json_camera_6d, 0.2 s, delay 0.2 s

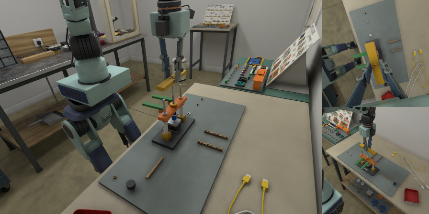R 37 -107 581, 8 84 54, 84 24 -49, 28. Base. Camera 475, -7 -84 -53
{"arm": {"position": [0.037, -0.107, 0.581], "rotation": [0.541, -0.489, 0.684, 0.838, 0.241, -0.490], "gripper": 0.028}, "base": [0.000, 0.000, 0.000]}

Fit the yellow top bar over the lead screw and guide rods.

{"arm": {"position": [0.037, -0.099, 0.586], "rotation": [0.535, -0.491, 0.687, 0.841, 0.235, -0.487], "gripper": 0.001}, "base": [0.000, 0.000, 0.000]}
